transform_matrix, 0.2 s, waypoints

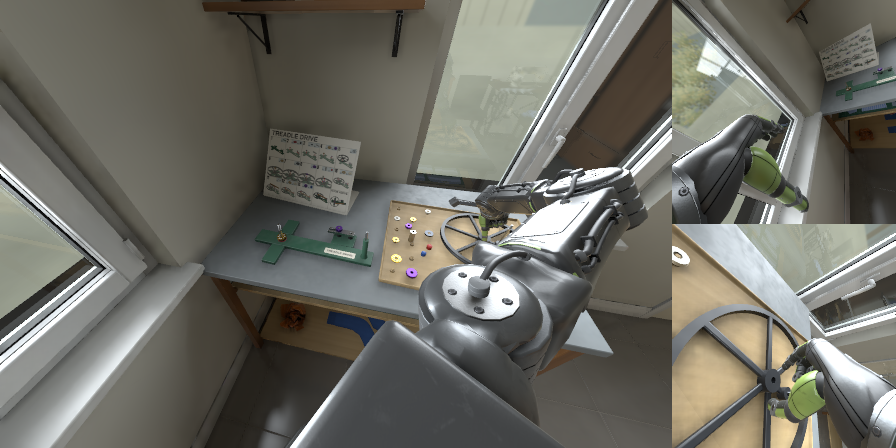R 60 -851 56, -31 -5 -95, 12 -99 1, 32, tips 15 14 124, 15 79 126, 6 43 74, -10 40 66, -21 39 60. L 204 269 500, 24 -11 -97, -86 43 -26, 96, tips 15 12 123, 21 -106 124, 4 -106 125, -13 -107 122, -28 -104 102. Base. Head -48 42. Camera 75 -64 617, 50 -55 -67, -74 -67 0
right matrix: 0.943 0.125 -0.308 0.060 0.116 -0.992 -0.047 -0.851 -0.311 0.009 -0.950 0.056; gripper: 0.032; thumb: 0.015 0.014 0.124; index: 0.015 0.079 0.126; middle: 0.006 0.043 0.074; ring: -0.010 0.040 0.066; little: -0.021 0.039 0.060
left matrix: -0.442 -0.865 0.237 0.204 -0.897 0.430 -0.106 0.269 -0.010 -0.260 -0.966 0.500; gripper: 0.096; thumb: 0.015 0.012 0.123; index: 0.021 -0.106 0.124; middle: 0.004 -0.106 0.125; ring: -0.013 -0.107 0.122; little: -0.028 -0.104 0.102
base: 0.000 0.000 0.000
head: -0.836 0.734

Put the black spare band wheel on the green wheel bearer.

right matrix: 0.942 0.125 -0.312 0.059 0.118 -0.992 -0.040 -0.857 -0.315 0.001 -0.949 0.045; thumb: 0.015 0.015 0.124; index: 0.015 0.080 0.125; ring: -0.010 0.041 0.066; little: -0.021 0.039 0.059
left matrix: -0.443 -0.865 0.236 0.204 -0.897 0.430 -0.107 0.270 -0.009 -0.259 -0.966 0.500
base: 0.000 0.000 -0.001
